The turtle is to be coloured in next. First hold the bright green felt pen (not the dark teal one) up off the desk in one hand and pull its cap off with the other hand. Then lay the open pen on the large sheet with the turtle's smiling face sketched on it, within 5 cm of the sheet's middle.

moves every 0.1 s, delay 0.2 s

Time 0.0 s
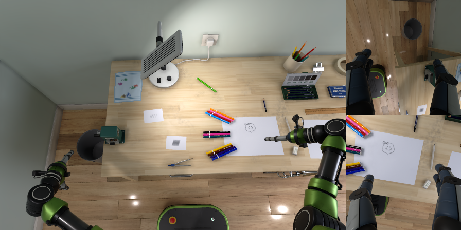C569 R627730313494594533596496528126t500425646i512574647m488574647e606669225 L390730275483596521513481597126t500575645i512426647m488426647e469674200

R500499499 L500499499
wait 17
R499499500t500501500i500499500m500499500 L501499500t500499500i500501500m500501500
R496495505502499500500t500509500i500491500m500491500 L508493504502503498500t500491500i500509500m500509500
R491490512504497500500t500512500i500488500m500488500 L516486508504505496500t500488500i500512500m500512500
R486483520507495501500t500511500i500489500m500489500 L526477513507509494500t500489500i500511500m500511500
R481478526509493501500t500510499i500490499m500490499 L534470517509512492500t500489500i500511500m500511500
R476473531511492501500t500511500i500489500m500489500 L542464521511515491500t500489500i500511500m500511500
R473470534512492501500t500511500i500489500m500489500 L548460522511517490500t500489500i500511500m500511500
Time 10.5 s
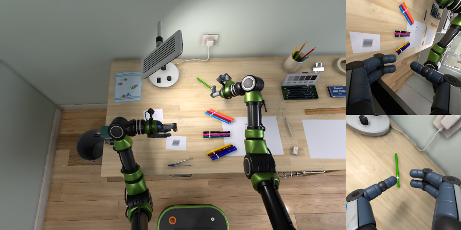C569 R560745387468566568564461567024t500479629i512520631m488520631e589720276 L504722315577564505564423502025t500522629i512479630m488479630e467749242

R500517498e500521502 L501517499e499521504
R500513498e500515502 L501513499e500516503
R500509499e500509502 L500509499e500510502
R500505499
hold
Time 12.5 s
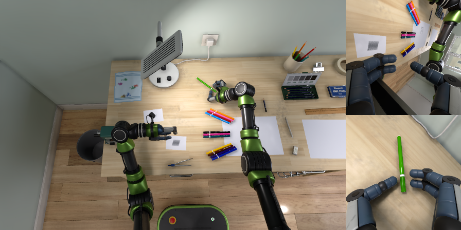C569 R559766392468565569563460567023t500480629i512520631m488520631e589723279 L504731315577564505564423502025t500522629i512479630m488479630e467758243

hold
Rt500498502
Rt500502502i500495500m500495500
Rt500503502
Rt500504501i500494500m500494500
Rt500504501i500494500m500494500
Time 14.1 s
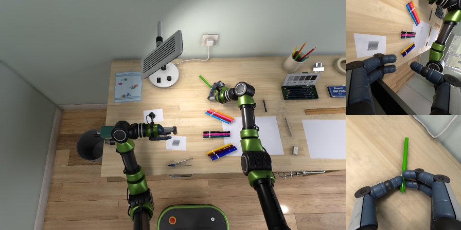C569 R559767393468565569563460567000t500491629i512506630m488510631e589723279 L504731315577564505564423502025t500522629i512479630m488479630e467758243

hold
R500498498t500504498i500498499m500494497 L502500501
R500494498t500506497i500497498m500492496 L504501505
R500485497 L508503510499501500500
R500477496499501501500t500503498i500499500m500493497 L511505516499501499500
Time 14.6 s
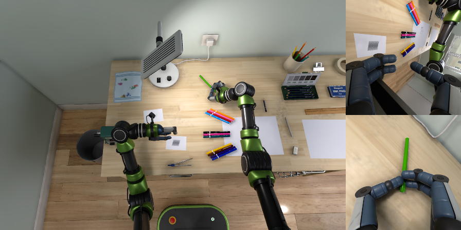C569 R559767392468565568563460567000t500492628i512504629m488510631e589723279 L504731315577564505564423502025t500522629i512479630m488479630e467758243

R501471491499504504500t500501500i500502501m500495498 L516507523499501498500
R501469485498507507500 L520509531499501498500
R502470475497511510500t500502499 L526512538498501497500
R502470467496514512500t500503498i500500499m500495497 L530513543497500497500
R503473457495516514500t500504497i500499499m500494497 L534514545497500496500
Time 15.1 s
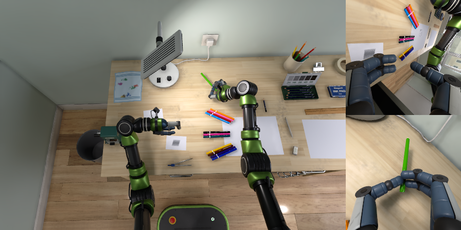C569 R560757389468565569568465564000t500491629i512505629m488510631e589729275 L510734325578562502562422502025t500522629i512479630m488479630e469754250

R503475450495516515500t500505497i500498499 L537514545497500496500
R504478443495517516500m500493497 L540513543497499496500
R504481438494518516500t500506496i500498499m500493496 L543511539497499497500
R504482434494518517500m500492496 L549506531497499498500
R505483433494518517500t500507496 L553500522498501499500
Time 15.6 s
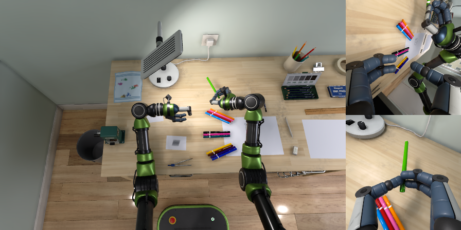C569 R561746370472564572587485547000t500492629i512503628m488510631e591749259 L526740344582558498558419506025t500522629i512479630m488479630e476744262

R506484432494518517500 L556492508498503501500
R506485433494517516500 L555485496500506504500
R505486439495515515500 L548480487501508506500
R504488447495513513500 L539477483502509506500
R503491459496510511500 L527479484502508506500
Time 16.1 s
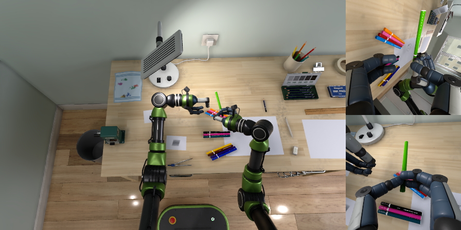C569 R563739341476564573597511522000t500492629i512503628m488510631e591763238 L549739350581558492559419506025t500522629i512479630m488479630e487735269

R502493470497508508500 L519483487502506505500
R501496482 L510490492
Rt500504498i500500501m500493497
Rt500502499i500502501m500495497 L501498498
R499499499
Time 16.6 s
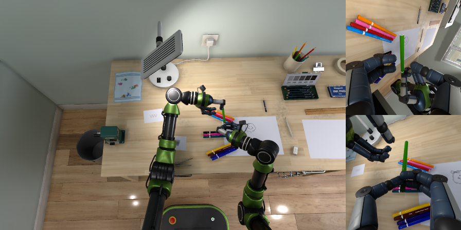C569 R565736327477564573597524509000t500492629i512503628m488510631e591767229 L559732344575565486565424498025t500522629i512479630m488479630e492732270

Ri500501501
hold
hold
L506507497497496500500
L512515495495493501500
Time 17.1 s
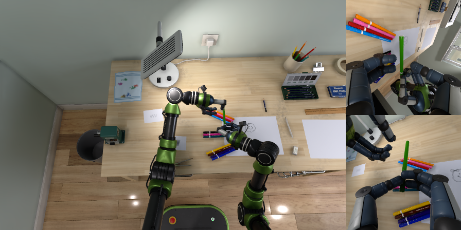C569 R565736326477564573597524509000t500491629i512504629m488510631e591767229 L559732344575565486565424498025t500522629i512479630m488479630e492732270

L517520494496493501500
L517518495498496501500
L515513496
L511509497
hold
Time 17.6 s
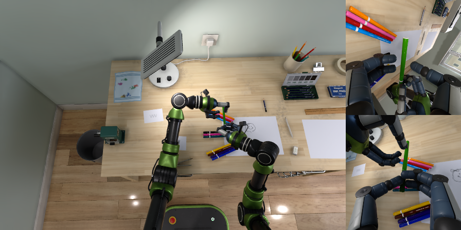C569 R564736326477564573597524509000t500491629i512504629m488510631e591767229 L565739343575565488566425506025t500522629i512479630m488479630e494737266

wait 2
L500499499
hold
Lt500496500i500504500m500504500
hold
Lt500496500i500505500m500505500
Lt500496500i500505500m500505500
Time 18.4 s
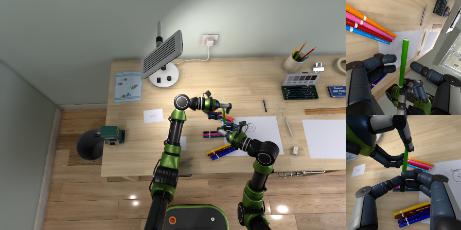C569 R565736326477564573597524509000t500491629i512504629m488510631e591767229 L567740342575565488566425506022t500520629i512481630m488481630e495737266

Lt500496500i500505500m500505500
Lt500496500i500505500m500505500
Lt500496500i500505500m500505500
Lt500496500i500505500m500505500
Lt500501500i500505500m500499500
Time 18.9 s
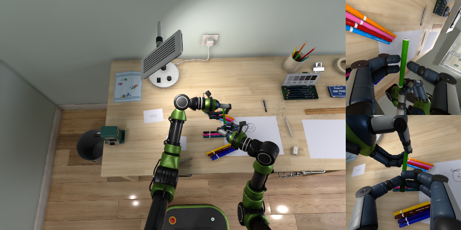C569 R565736326477564573597524509000t500491629i512504629m488510631e591767229 L567740342575565488566425506009t500514629i512488630m488488630e495737266

Lt500497498i500502499m500502499
Lt500493495i500504497m500505497
Lt500489493i500506495m500508496
Lm500507496
Lt500491495
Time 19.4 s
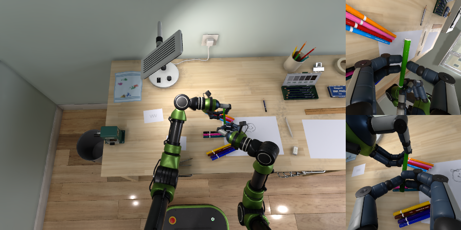C569 R564736326477564573597524509000t500491629i512504629m488510631e591767229 L567740342575565488566425506006t500513629i512490631m488489630e495737266

hold
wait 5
R500500499499500501500t500501499m500498499 L499499499
R500500499497499503500t500500499m500499500
R500501499494498505500t500498500i500502500m500502500
R500501499492497506500t500497500i500503500m500503500
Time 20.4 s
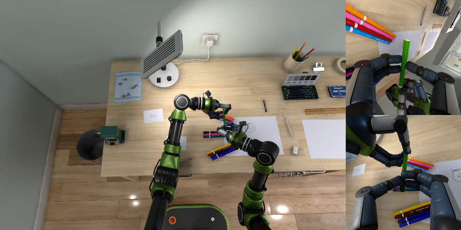C569 R565736326476565572596525509000t500491629i512504629m488510631e591767229 L567740342575565488566425506005t500512628i512490630m488490630e495737266

R500500499493497505500t500496500i500505500m500504500
Rt500492500i500510500m500508499
Rt500492501i500511501m500506500
R499499499t500495500m500504500
Rt500498500
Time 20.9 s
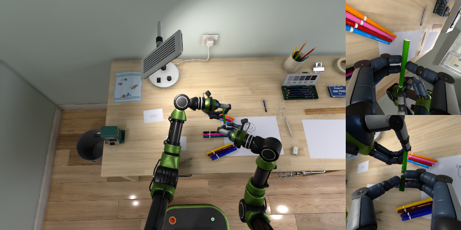C569 R564736326470569566594532509012t500485629i512511629m488516631e593766232 L567740342575565488566425506005t500512628i512490630m488490630e495737266

hold
hold
hold
R498500500
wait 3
R499500498494498504500
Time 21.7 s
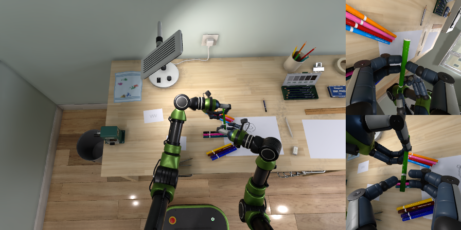C569 R564737326470569566594532510019t500481629i512518630m488518631e592766232 L566740342575565488566425506005t500512628i512490630m488490630e495737266

R499501498488496508500
R499502497482494512500
R499503497478493515500
R499502497477492516500 Lt500492496i500507496m500508496
R499501497476491517500
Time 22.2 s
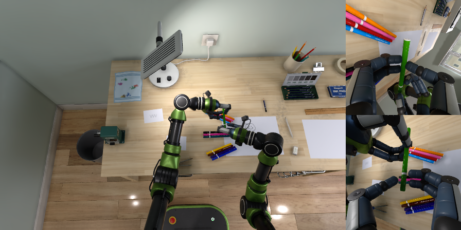C569 R563738326458575551589545508019t500481629i512518630m488518631e595764237 L567740342575565488566425506005t500512628i512490630m488490630e495737266

R499500498476491517500
R500499499476491517500
R500499499476492517500
R500499499477492516500
R500499499480493514500
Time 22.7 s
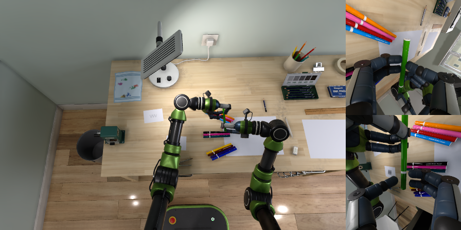C569 R563738324434573516574568498019t500481629i512518630m488518631e599759245 L567740342575565488566425506005t500512628i512490630m488490630e495737266

R499499499484494511500
R499499499
hold
hold
R499499499500500500500
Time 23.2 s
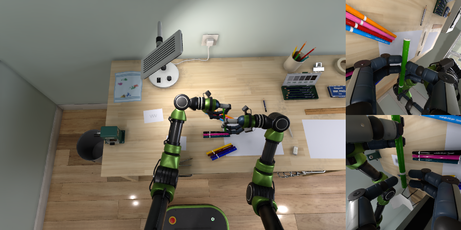C569 R562738324423564496563576488019t500481629i512518630m488518631e601756249 L567740342575565488566425506005t500512628i512490630m488490630e495737266

hold
Rt500504500i500496500m500495500 Lt500490495i500508495m500508495
Rt500505500i500495500 Lt500489494i500509495m500509495
Rt500505500m500495500
Rt500505500i500495500m500494500 Li500510495m500510495
Rt500505500i500495500m500495500 Lm500510494
Rt500501500i500495500m500499499
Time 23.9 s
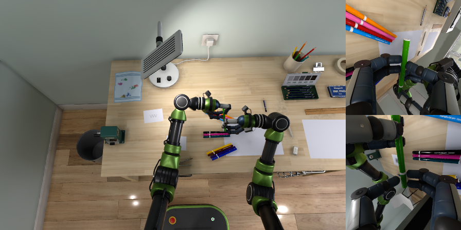C569 R562738324423563496563576488011t500485629i512514630m488513631e601756249 L567740342575565488566425506004t500512628i512490630m488490630e495737266

Rt500503498i500499499m500497498
Rt500508494i500495496m500493495
Rt500513491i500492494m500490494
Rt500513491i500491494m500490494
Ri500491495m500490495
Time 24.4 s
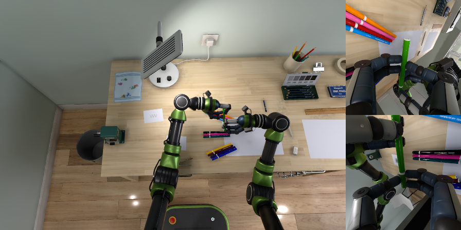C569 R562738324423563496563576488006t500488629i512511630m488511630e601756249 L567740342575565488566425506004t500512628i512490630m488490630e495737266

Rt500511493
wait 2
R500499498
R500499496
R499499494
R499498492
R499498490
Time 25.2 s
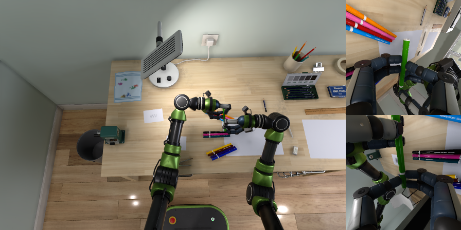C569 R562738323423564496563576488004t500489628i512511630m488511630e601756248 L567740342575565488566425506004t500512628i512490630m488490630e495738266

R499498488
R499498487
R499498485
R499498484
R499498483
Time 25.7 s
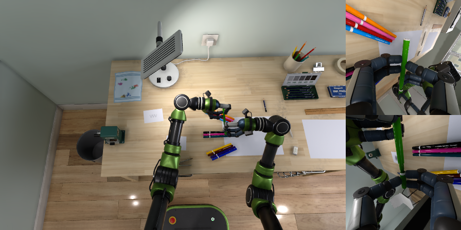C569 R562737319423564496563576488004t500489628i512511630m488511630e600758245 L567740342575565488566425506004t500512628i512490630m488490630e495737266

R499497485
R499498488
hold
R499499496
hold
